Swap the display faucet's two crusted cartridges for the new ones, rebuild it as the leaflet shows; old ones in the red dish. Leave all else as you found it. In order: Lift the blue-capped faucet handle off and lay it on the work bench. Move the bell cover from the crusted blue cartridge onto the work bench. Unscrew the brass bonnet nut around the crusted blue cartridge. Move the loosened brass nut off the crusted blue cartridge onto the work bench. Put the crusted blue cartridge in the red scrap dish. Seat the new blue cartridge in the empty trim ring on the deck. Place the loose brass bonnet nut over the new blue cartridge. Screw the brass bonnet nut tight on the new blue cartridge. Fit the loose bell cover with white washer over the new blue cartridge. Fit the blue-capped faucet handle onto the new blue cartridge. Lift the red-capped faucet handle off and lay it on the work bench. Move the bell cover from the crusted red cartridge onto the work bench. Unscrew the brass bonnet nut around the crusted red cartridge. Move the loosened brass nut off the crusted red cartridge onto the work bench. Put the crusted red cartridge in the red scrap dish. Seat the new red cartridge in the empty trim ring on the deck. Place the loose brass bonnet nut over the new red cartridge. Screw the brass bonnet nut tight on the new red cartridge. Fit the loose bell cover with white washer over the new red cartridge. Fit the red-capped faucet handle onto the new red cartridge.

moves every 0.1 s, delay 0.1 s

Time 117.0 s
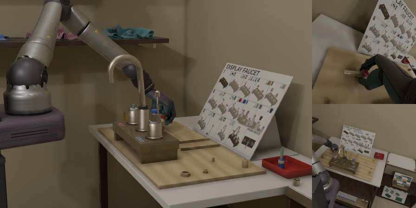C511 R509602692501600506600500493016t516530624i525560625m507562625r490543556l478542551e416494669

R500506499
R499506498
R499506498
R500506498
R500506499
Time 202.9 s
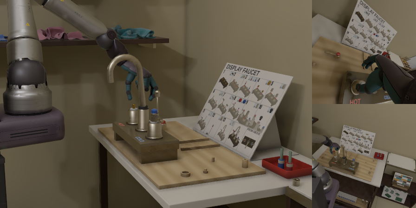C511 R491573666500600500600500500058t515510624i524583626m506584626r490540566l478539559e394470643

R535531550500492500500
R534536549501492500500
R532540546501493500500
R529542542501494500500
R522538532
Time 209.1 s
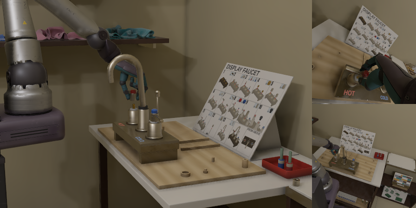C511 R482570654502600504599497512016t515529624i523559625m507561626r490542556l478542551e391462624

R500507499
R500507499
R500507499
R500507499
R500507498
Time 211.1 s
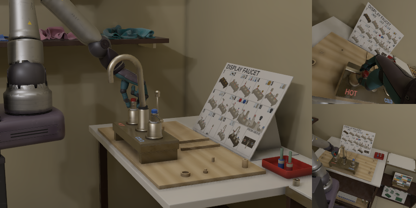C511 R483577654501600504598498518019t515527625i524560626m506562626r490542556l478542551e397462626

Rt500493499i500511499m500511499r500499502l500499501
Rt500480499i500523499m500521499r500499504l500499504
Rt500484500m500519499l500499503
Rt500491500i500512500m500511500r500499506l501499505
Rm500503500l501500503
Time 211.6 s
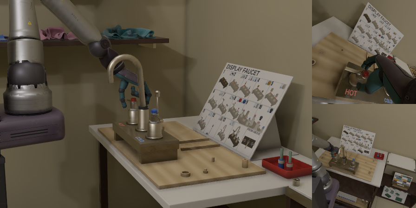C511 R483577654501600504598498518059t515509624i524583625m506583625r490541560l478540554e397462626

Rr500499505l500501503
Rr500500502l500500502
Rr500500502
R500497499
R500491499l501499501
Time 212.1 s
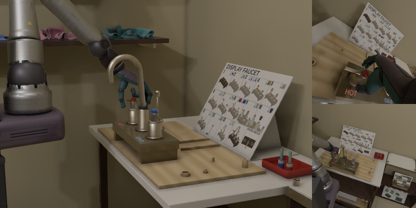C511 R483576654501600504598498518060t515509624i524584625m506584625r490540566l478540558e397462626

R500482499
R499472499
R497464504
R493459514
R488459528
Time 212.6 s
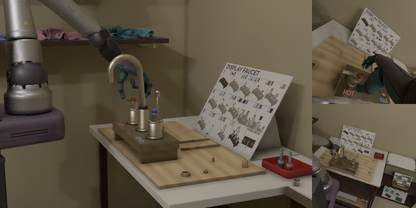C511 R482565656501600504598498518060t515509624i524584625m506584625r490540566l479539559e390461618

R483464543
R478471553e475510512
R476479559
R477486555
R482493544
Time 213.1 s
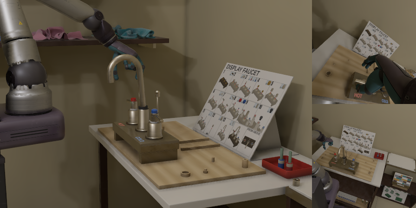C511 R473553679501600503598498517060t515509624i524584625m506584625r490540566l479539559e380465623

R488497529
hold
hold
hold
hold
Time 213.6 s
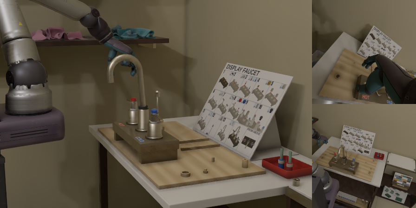C511 R471553685501600503598498517060t515509624i524584625m506584625r490540566l479539559e378466627

hold
hold
hold
hold
hold
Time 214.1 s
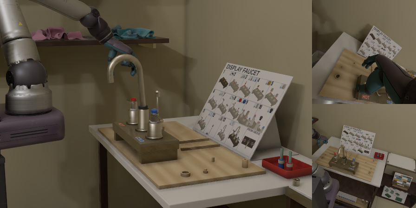C511 R471553685501600504598498518060t515509624i524584625m506584625r490540566l479539559e378466627

hold
hold
hold
hold
hold
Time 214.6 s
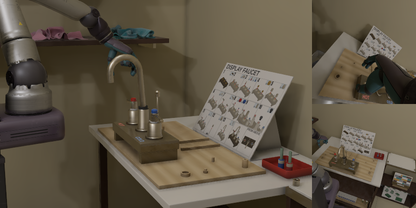C511 R471553685501600504598498518060t515509624i524584625m506584625r490540566l479539559e378466627

done
